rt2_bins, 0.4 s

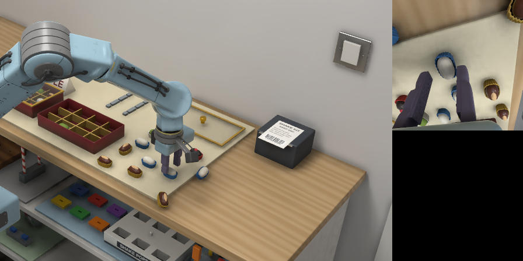R 402 -398 923, 0 0 -100, -100 6 0, 34. Camera -643 -1139 1850, 71 45 -54, 58 -81 8

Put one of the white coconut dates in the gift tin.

0 130 128 121 127 127 128 165
